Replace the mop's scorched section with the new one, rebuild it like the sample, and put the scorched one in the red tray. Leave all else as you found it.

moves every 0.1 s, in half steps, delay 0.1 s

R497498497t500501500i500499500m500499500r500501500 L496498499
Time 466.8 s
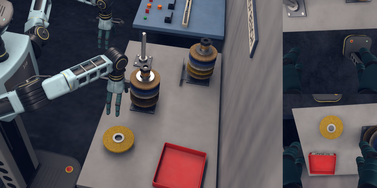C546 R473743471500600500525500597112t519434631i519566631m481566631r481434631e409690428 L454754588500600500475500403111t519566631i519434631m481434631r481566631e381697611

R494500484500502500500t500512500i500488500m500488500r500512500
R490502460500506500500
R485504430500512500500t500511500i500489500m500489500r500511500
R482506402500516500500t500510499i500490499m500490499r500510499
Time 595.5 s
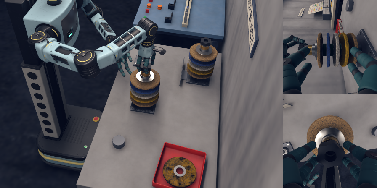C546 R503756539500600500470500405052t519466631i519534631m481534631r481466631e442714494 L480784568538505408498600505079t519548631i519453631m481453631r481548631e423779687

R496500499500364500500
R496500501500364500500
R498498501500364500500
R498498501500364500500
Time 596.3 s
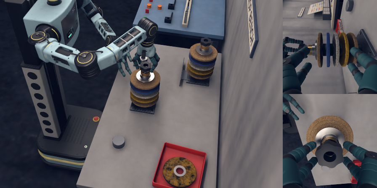C546 R503756539500600500598500479052t519466631i519534631m481534631r481466631e443716494 L480784568538505408498600505079t519548631i519453631m481453631r481548631e423779687

R498498501500410500500
hold
hold
hold
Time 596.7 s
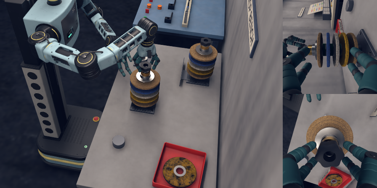C546 R503756539500600500596500528052t519466631i519534631m481534631r481466631e443716495 L480784568538505408498600505079t519548631i519453631m481453631r481548631e423779687

hold
Rt500505500i500495500m500495500r500505500
hold
Rr500505500
R498500499500506500500t500504500i500495500m500496500r500505500
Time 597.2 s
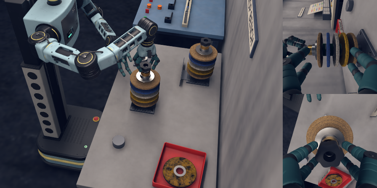C546 R503756539500600500596500528044t519470631i519530631m481531631r481469631e443716495 L480784568538505408498600505079t519548631i519453631m481453631r481548631e423779687

R498500499500546500500t500505500i500492499m500493499r500508499
R498500499500590500500t500516496i500475492m500475493r500525492
R498500499500622500500t500526490i500462482m500461483r500539482e498492499
R498500499500632500500
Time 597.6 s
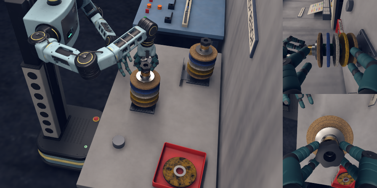C546 R503756539499600500600500495037t519473631i519526631m481527631r481473631e443716495 L480784568538505408498600505079t519548631i519453631m481453631r481548631e423779687

R498498501501636498500t499520493i500469487m500468487r500532487
R498498501501636498500t499516495i500473490m500473490r500528490
R498498501501636498500t499514496i500476491m500476491r500525491
R498498501500636500500t499513497i500478493m500478493r500523493
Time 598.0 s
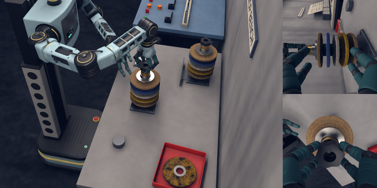C546 R503756539500600500564500423035t520474630i519526630m481526631r481473631e442715494 L480784568538506408498600505079t519548631i519453631m481453631r481548631e423779687

R498498501500636500500t499512497i500479493m500479493r500522493
R498498501500636500500i500480494r500521494
R498498501501636498500t499512497m500480494
R498498501501636498500t499511497i500481494r500520494
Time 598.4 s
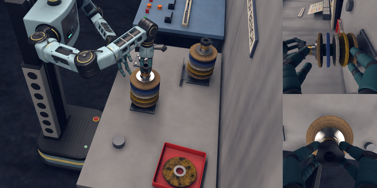C546 R503756539499600500486500401036t519474630i519526631m481527631r481473631e442715494 L480784568538505408498600505079t519548631i519453631m481453631r481548631e423779686

R498498501501636498500
R498498501500636500500
R498498501500636500500
R498498501500636500500e499488502
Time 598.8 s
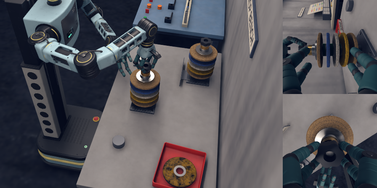C546 R503756539500600500417500444036t519474630i519526631m481527631r481473631e442715494 L480784568538505408498600505079t519548631i519453631m481453631r481548631e423779687

R498498501500636500500
R499498502500636500500
R499498502500636500500
R499498502498636499500
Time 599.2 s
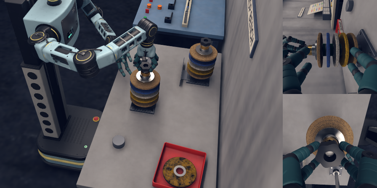C546 R503756539500600500403500523037t519474630i519526631m481527631r481473631e442713494 L480784568538505408498600505079t519548631i519453631m481453631r481548631e423779687

R499498502498636499500
R499498502500636500500
R499498502500636500500
R499498502500636500500
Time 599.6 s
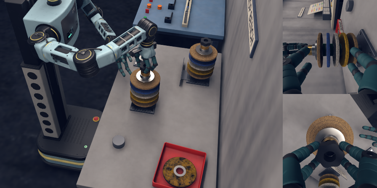C546 R503757539500600500452500588037t519474630i519526631m481527631r481473631e442713494 L480784568538505408498600505079t519548631i519453631m481453631r481548631e423779686

R499498502500636500500
R499498502500628500500
R500498500500588500500
R500498500500544500500
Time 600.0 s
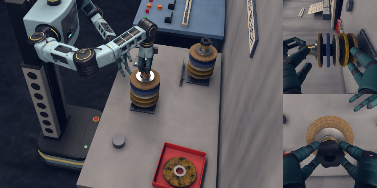C546 R503757539500600500529500596037t519474630i519526631m481527631r481473631e442712494 L480784568538505408498600505079t519548631i519453631m481453631r481548631e423779686

R500498500500514500500
hold
hold
Rt500509498i500486496m500485496r500515496
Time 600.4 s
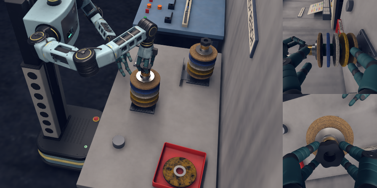C546 R503757539500600500541500591037t519473630i519526631m481527631r481473631e442712494 L480784568538505408498600505079t519548631i519453631m481453631r481548631e423779686

Rt500503499i500495499m500495499r500505499
Rt500499500i500501500m500501500r500499500
R498498499500490500500t500497500i500503500m500503500r500497500
R498498499500452500500t500495500i500505500m500505500r500495500
R498498499500408500500t499494500i500507500m500506500r500495500
R498500501500378500500
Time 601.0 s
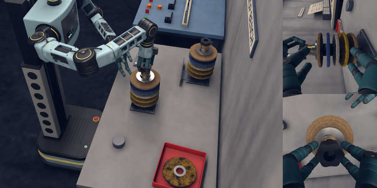C546 R503756539500600500526500597045t519469630i519530631m481530631r481469631e442712494 L480784568538505408498600505079t519548631i519453631m481453631r481548631e423779686

R498500501500368500500i500503500
R498500501500366500500r500499500
R498498499500364500500
R498498499500364500500t500500501
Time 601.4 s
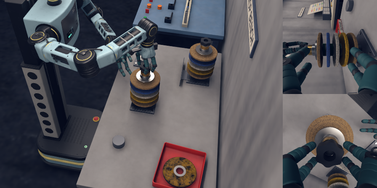C546 R503757539500600500449500586052t518466630i519534631m481534631r481466631e442713494 L480784568538505408498600505079t519548631i519453631m481453631r481548631e423779687

R498498499500364500500e498498499
R498500501501364498500
R496500501501364498500
R496498499501364498500
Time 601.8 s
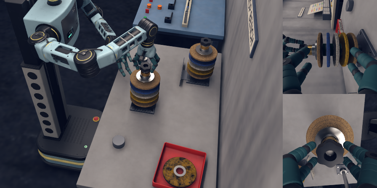C546 R503757539500600500402500519052t518465631i519534631m481534631r481466631e442713494 L480784568538505408498600505079t519548631i519453631m481453631r481548631e423779686

R498498499498364499500
R498498499498364499500
R498500501500366500500
R498500501500366500500
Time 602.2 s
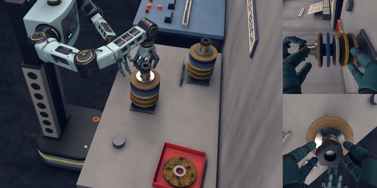C546 R503756539500600500420500440052t518465631i519534631m481534631r481466631e442714494 L480784568538505408498600505079t519548631i519453631m481453631r481548631e423779687

R498500499500364500500
R498498499500364500500
R498498499500364500500
R498498499500364500500
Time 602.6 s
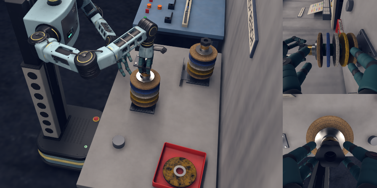C546 R503757539500600500490500401052t518465631i519534631m481534631r481466631e442715494 L480784568538505408498600505079t519548631i519453631m481453631r481548631e423779687

R498500499500364500500
R498500501502364501500
R498500501502366501500
R498498501500366500500
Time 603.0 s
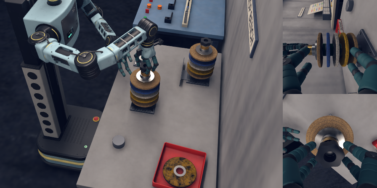C546 R503757539500600500567500426052t518465631i519534631m481534631r481466631e442716494 L480784568538505408498600505079t519548631i519453631m481453631r481548631e423779687

R498498499500364500500
R498498499500364500500
R498498499500372500500
R498500499500410500500
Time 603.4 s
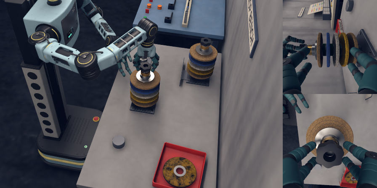C546 R503756539500600500600500499052t518465631i519534631m481534631r481466631e443716494 L480784568538505408498600505079t519548631i519453631m481453631r481548631e423779687

hold
hold
hold
R498498501500500500500
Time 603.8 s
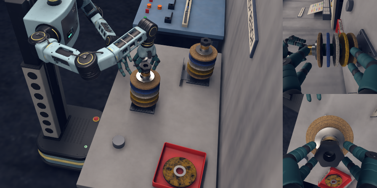C546 R503757539500600500596500528052t518465631i519534631m481534631r481466631e443717495 L480784568538505408498600505079t519548631i519453631m481453631r481548631e423779687

Rt500505500i500495501m500495501r500505501
hold
Rt500505500i500495500m500495500r500505500
Rt500505500i500495500m500495500r500505500
R498498499500508500500t500511497i500483495m500483495r500518495
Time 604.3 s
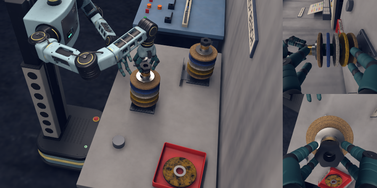C546 R503757539500600500596500528043t518470631i519529631m481530631r481470631e443717495 L480784568538505408498600505079t519548631i519453631m481453631r481548631e423779687

R498500499500546500500t500522492i500468487m500467487r500534487e498492499
R498500499500590500500t500526489i500462481m500461481r500540481
R498498499501622498500t500521493i500468487m500468487r500534486
R498498501500634500500t500517494i500472489m500472489r500529488
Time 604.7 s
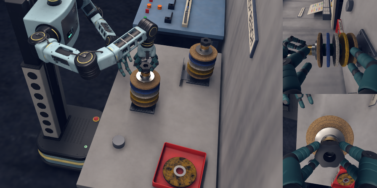C546 R503757539500600500600500495035t519474630i519525630m481526630r481473631e443716494 L480784568538505408498600505079t519548631i519453631m481453631r481548631e423779686

R498498501500636500500t499515496i500475491m500475491r500526491
R498498501500636500500t499514496i500477492m500477492r500524492
R498498501500636500500t499513497i500479493m500478493r500523493
R498498501500636500500t500512497m500479493r500522493
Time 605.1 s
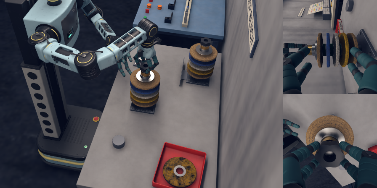C546 R503757539500600500564500423036t519474630i519526630m481526630r481473631e442715494 L480784568538505408498600505079t519548631i519453631m481453631r481548631e423779686

R498498501500636500500i500480494m500479494
R498498501501636498500m500480494r500521493
R498498501499636498500
R498498501500636500500t499511497i500481494
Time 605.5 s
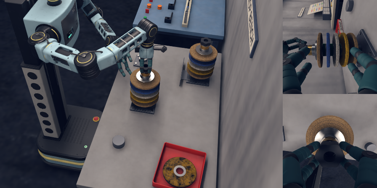C546 R503757539500600500486500401036t519474630i519526630m481527630r481473631e442715494 L480784568538505408498600505079t519548631i519453631m481453631r481548631e423779686

R498498501500636500500
R498498501500636500500r500520494
R498498501500636500500e501490502
R499498502500636500500
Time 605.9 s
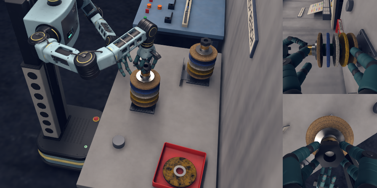C546 R503757539500600500417500444037t519474630i519526630m481527630r481473631e442715494 L480784568538505408498600505079t519548631i519453631m481453631r481548631e423779686

R499498502500634500500
R499498502500634500500
R499498502500636500500
R499498502500636500500
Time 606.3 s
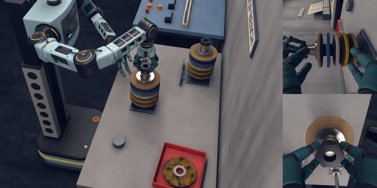C546 R503757539500600500403500523037t519474630i519526630m481527631r481473631e442714494 L480784568538505408498600505079t519548631i519453631m481453631r481548631e423779687

R499498502500636500500
R499498502500636500500
R499498502500636500500
R499498502500636500500
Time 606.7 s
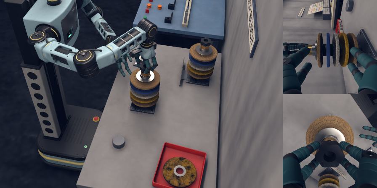C546 R503757539500600500452500588037t519474630i519526630m481527631r481473631e442713494 L480784568538505408498600505079t519548631i519453631m481453631r481548631e423779687

R499498502500636500500
R499498502500628500500e501486504
R499498502500590500500
hold
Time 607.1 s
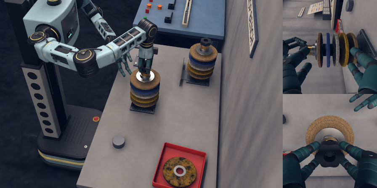C546 R503757539500600500529500596037t519473630i519526630m481527631r481473631e442713494 L480784568538505408498600505079t519548631i519453631m481453631r481548631e423779687

R500498500500514500500
hold
hold
Rt500509498i501485496m501485496r501516496
Rt500503500i500495499m500495499r500505499
